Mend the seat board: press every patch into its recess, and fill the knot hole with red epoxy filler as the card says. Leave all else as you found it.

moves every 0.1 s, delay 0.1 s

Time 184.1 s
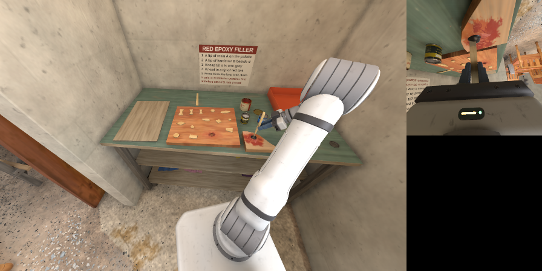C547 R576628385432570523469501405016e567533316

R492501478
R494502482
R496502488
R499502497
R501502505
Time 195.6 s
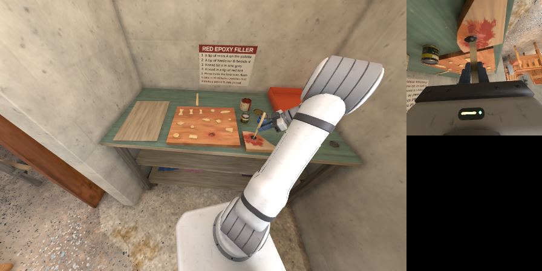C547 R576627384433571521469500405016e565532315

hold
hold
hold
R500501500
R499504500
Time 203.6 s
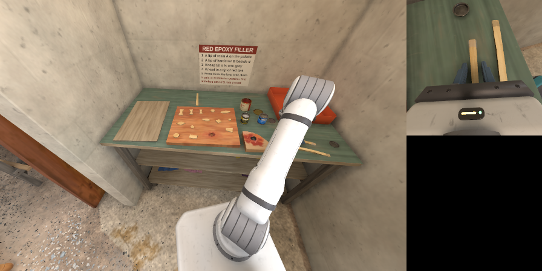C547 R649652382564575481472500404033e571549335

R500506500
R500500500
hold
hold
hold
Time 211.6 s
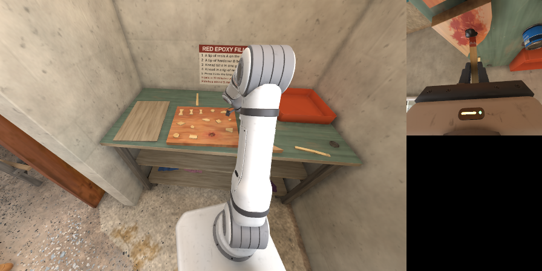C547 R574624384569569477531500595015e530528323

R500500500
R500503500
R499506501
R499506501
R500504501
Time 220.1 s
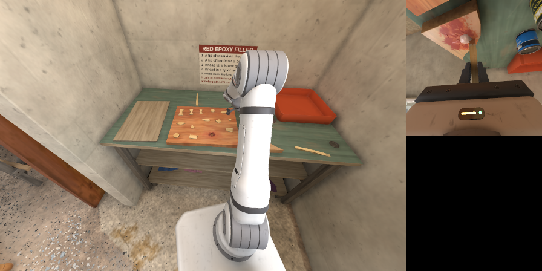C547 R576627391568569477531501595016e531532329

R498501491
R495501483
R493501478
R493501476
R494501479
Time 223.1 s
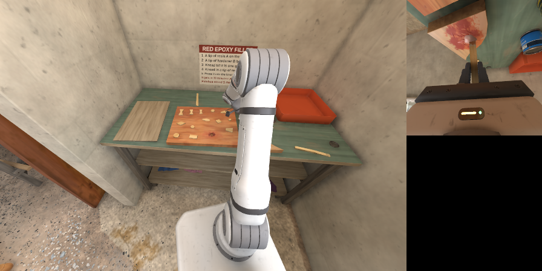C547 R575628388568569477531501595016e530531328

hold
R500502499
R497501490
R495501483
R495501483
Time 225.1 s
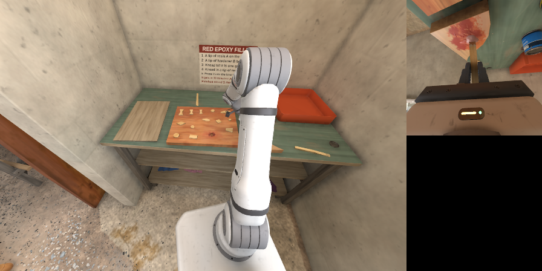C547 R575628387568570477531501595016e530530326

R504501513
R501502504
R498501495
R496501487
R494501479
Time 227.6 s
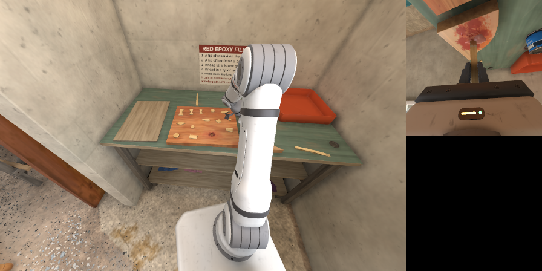C547 R572628381568570479530499595016e530528322

R500502497
R502502505
R505501514
R507501521
R508502524
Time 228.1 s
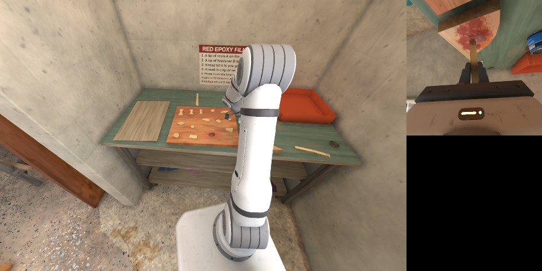C547 R573628382568570478531501595016e530528323

R507502523
R506501519
R504501513
R502501503
R499501495
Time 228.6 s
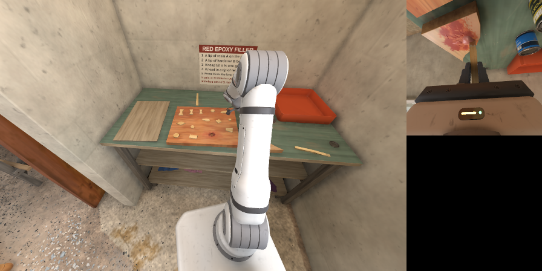C547 R576628391568570478531501595016e531532329

R496501486
R494501479
R493501476
R493501478
R495502482
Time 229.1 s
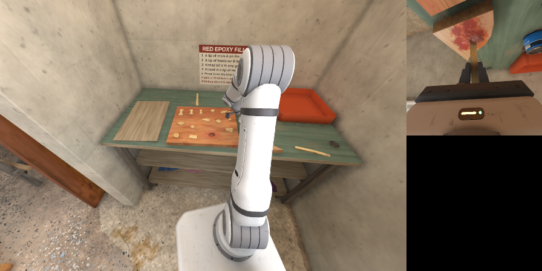C547 R573628383568570479530499595016e530529324

R497502488
R500501497
R502501505
R505502514
R506502519
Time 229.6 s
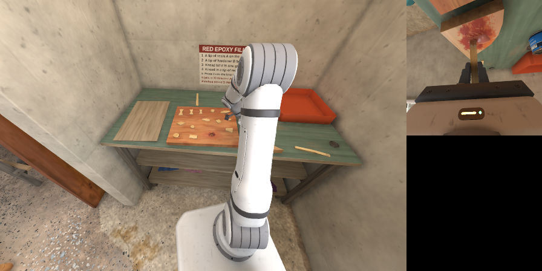C547 R572628380568570478531501595016e529527322

R505502515
hold
hold
hold
R502501507
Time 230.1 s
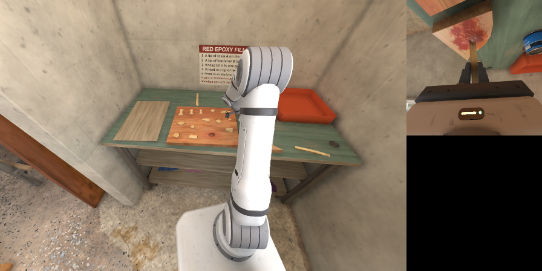C547 R574628385568570478531501595016e530529326

R505501517
R507502520
R506502517
R503501508
R500501500
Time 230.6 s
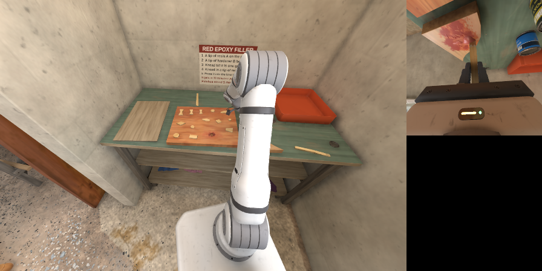C547 R576628391568570477531501595016e531532330

R497501491501500501500
R494501483
R493501478500500501500
R493502477
R494502479
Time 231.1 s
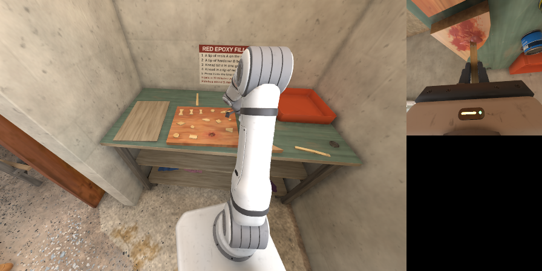C547 R573628384567571479530499595016e530529325

R496501484
hold
R501502502
R504502510
R506501518
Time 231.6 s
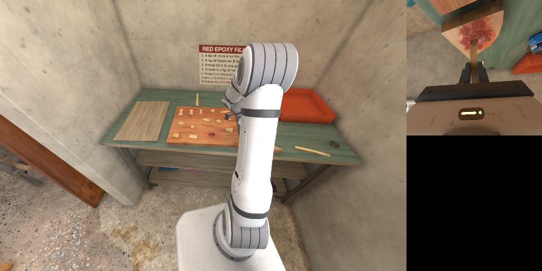C547 R572628380567571478531501595016e529527322

R508502523
R508501524
R507501522
R505501516
hold
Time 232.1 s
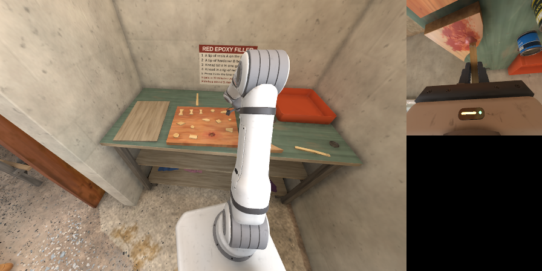C547 R575628390567571477531501595016e531531328

R500501499
R498501491
R495501483
R493501478
R493501477
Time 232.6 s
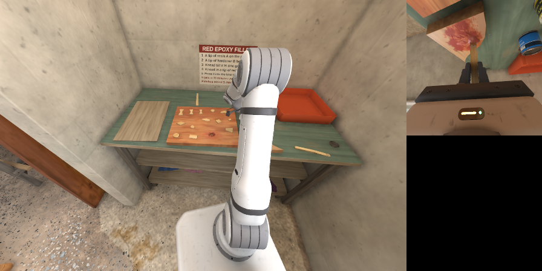C547 R574628386567571479530500595016e531530327

R494502479
R496501484
hold
R501502502
R504502510
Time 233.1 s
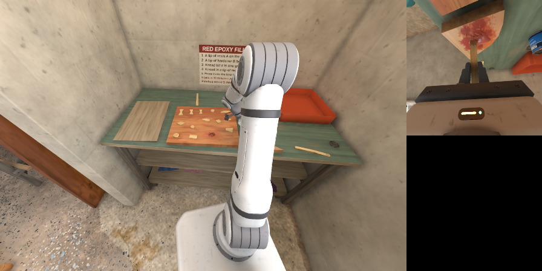C547 R572628379567571479530500595016e529527321

R506501518
R508501523
R508502525
R507501521
R505501516
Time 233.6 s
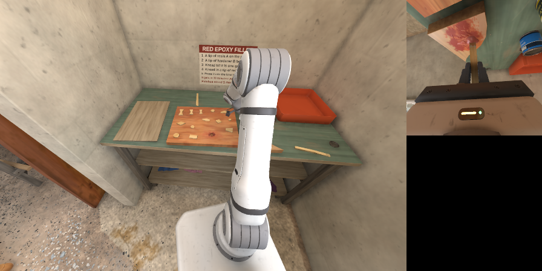C547 R575628389567571477531501595016e531531327

hold
R500501499
R498501491
R495501483
R493501478
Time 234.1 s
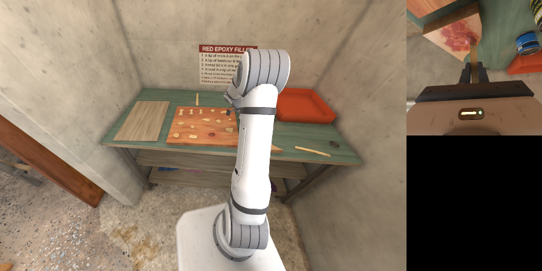C547 R575628389567571479530500595016e531531328

R493501476
R494502479
R496502484
R498501493
R501501501
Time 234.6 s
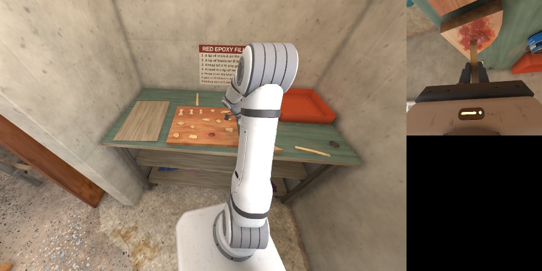C547 R572628379568571479530499595016e529527321

R504502510
R506501518
R507502521
R506501519
hold
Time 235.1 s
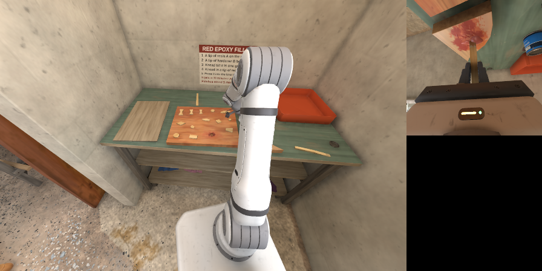C547 R574628386567571477531501595016e530529326

R500501499
R497501490
R496501486
hold
R501501502
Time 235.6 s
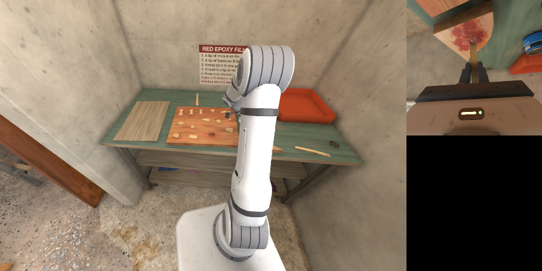C547 R573629383567571479530499595016e530529324

R503501508
hold
hold
hold
R501493501
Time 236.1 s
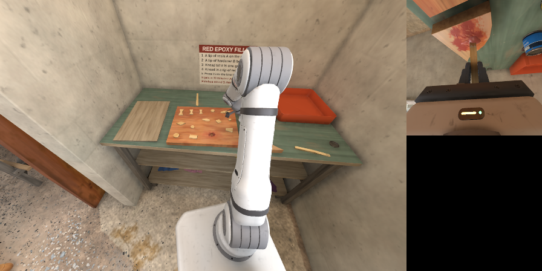C547 R574629385567571478531501595016e530529326

R498485502501498500500
R485481502501490500500
R470483503500481500500
R458489505500474500500
R452495506500470501500
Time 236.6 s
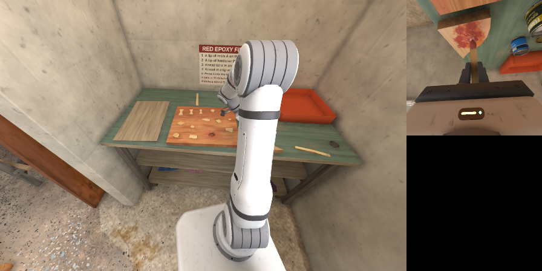C547 R565621386570571492512500599016e527525318

R449498506500468501500
R448499506500468501500
R448499506500468501500
R447499505500468501500
R446499505500467501500
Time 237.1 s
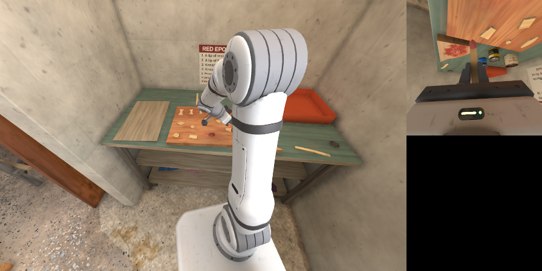C547 R538621390563571531455500589016e520519304

R447500505499468501500
R452504504499471501500
R459509503500476501500
R475514502500485501500
R491515501
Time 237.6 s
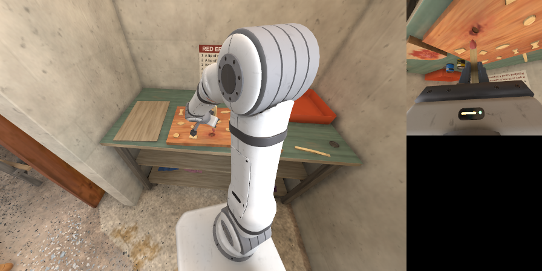C547 R513623392539572557417500556016e517517296

R499510501
hold
hold
hold
R500500501
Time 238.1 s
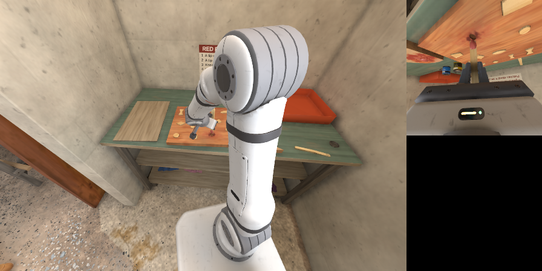C547 R512626392537572558416500554016e516518298

R499503504
R498506506
R498507505
R499507502
R500505500
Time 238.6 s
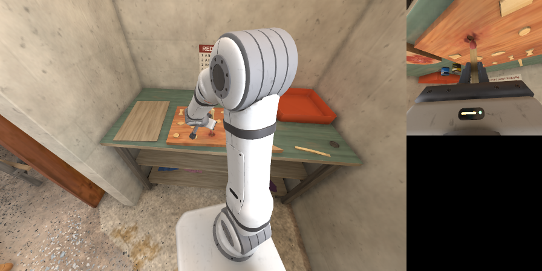C547 R511629394537572558416500554016e515519301

R500503500
R500502500
R501502499
R504503498
R506503497
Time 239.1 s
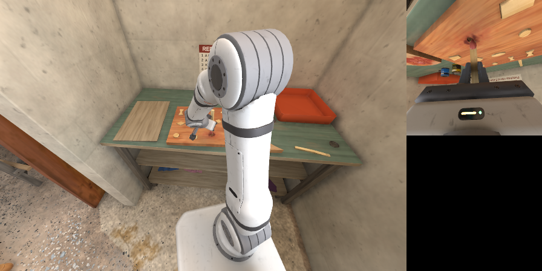C547 R511630394537572559416499554016e514519302

R506502497
R503502498
R500502500
R496503502
R494503504
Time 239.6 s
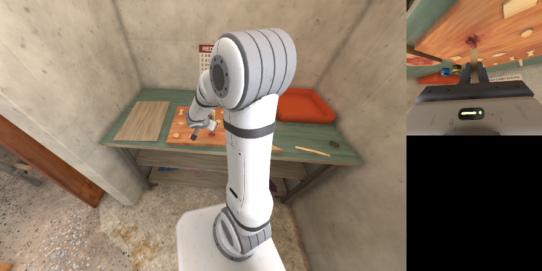C547 R512630394537572559416499554016e515519302

R492503505
R494503504
R498502502
R502502499
R506502497
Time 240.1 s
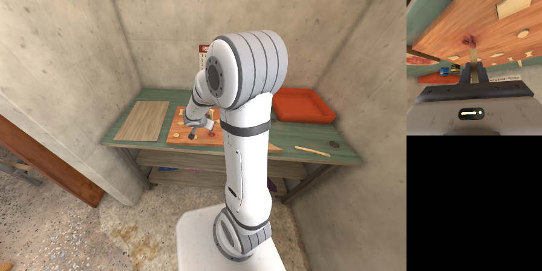C547 R510630395538572558416500554016e513520303

R508502495
R509503495
R506502497
hold
R500502500
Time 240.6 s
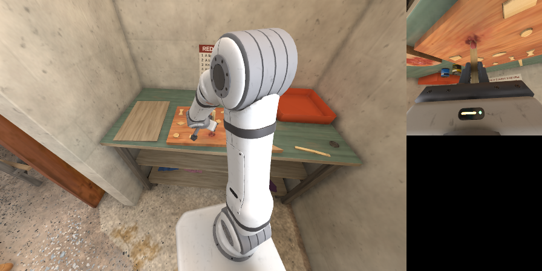C547 R512630393536572559416498554016e515519301

R496503502
R494503504
R492503505
R494502504
hold
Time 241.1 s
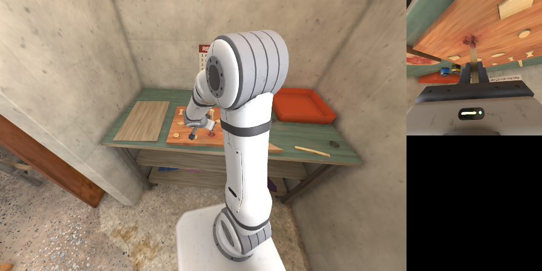C547 R510630395538572558416501554016e513520303

R502503499
R506502497
R508502495
R509502495
hold
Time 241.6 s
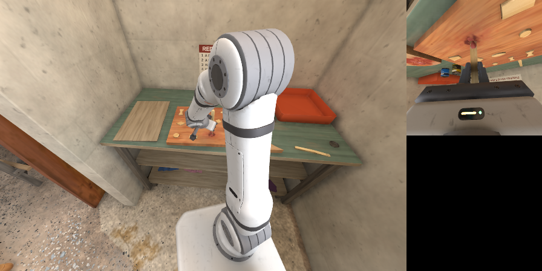C547 R512630394537572559416499554016e514519302

hold
R500503501
R496503503
R494503504
R492502505
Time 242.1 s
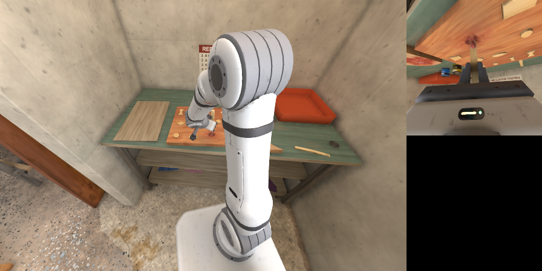C547 R511630394538572558416500554016e514519302

R494502505
hold
R502502499
R505502497
R508502495
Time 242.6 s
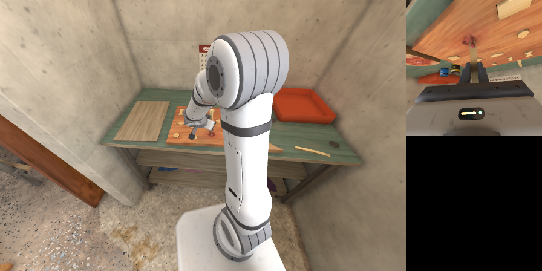C547 R510630395537572559416500554016e513520303

R509502495
R506502497
hold
R500502501
R497502503
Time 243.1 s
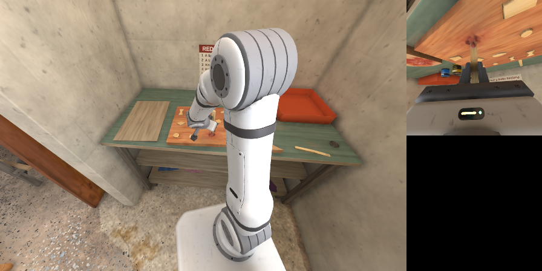C547 R512630393536572559416499554016e515519301

R494502505
R492503505
R494502504
hold
R502502500
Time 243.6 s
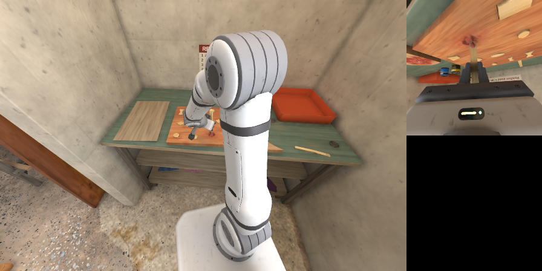C547 R510630395538572558416501554016e513520303

R505502498
hold
R503502498
hold
hold
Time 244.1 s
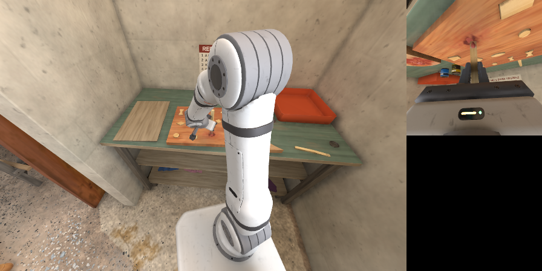C547 R511630394537572559416499554016e514519302

hold
R504502497
R507502495
R506502496
hold
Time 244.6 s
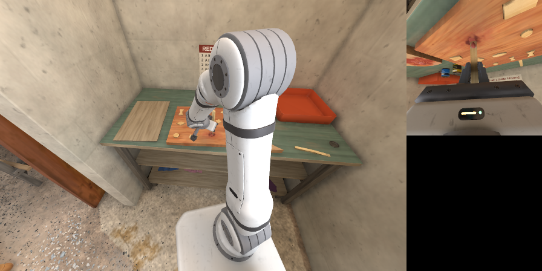C547 R512630393536572559416499554016e515519302

R499502501
R496502503
R494502505
R493502505
R494502504
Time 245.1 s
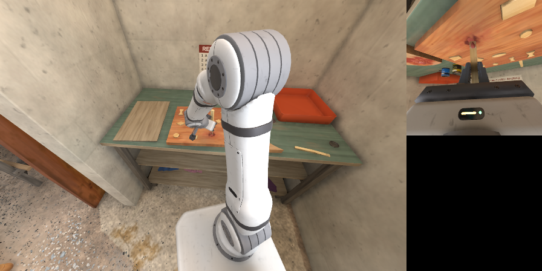C547 R511630394538572558416501554016e514520303

R497502502
R501502499
R505502497
R508502496
R509502495
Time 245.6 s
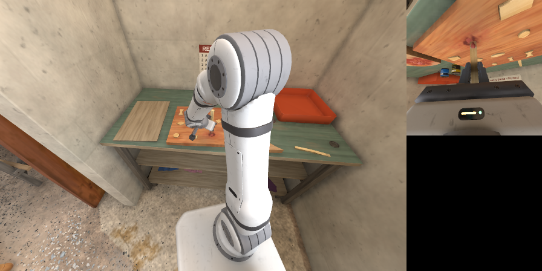C547 R511631394537572559416499554016e514519302

hold
hold
R499502501
R496502503
R494502505
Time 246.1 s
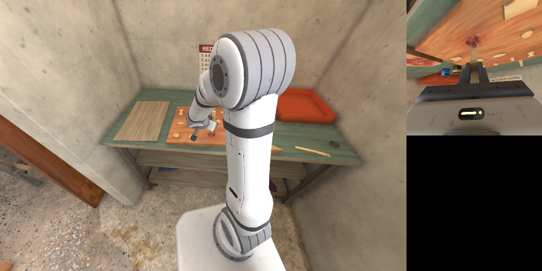C547 R512631393537572558416500554016e514519302

R492502505
R494502504
hold
R502502499
R505502497
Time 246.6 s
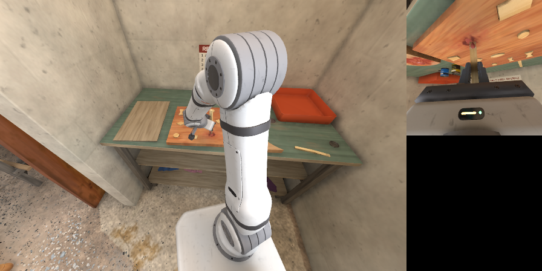C547 R510631395538572558416500554016e513520303

R508502496
R509502495
hold
hold
R499502501
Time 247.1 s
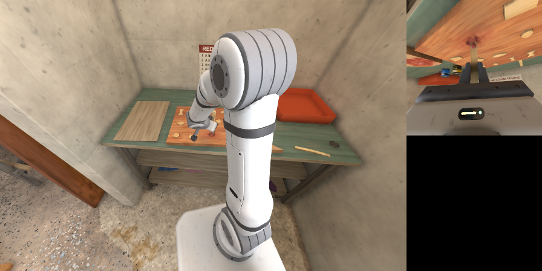C547 R512631393536572559416499554016e515519301

R497502503
R497502503
hold
hold
R499498501
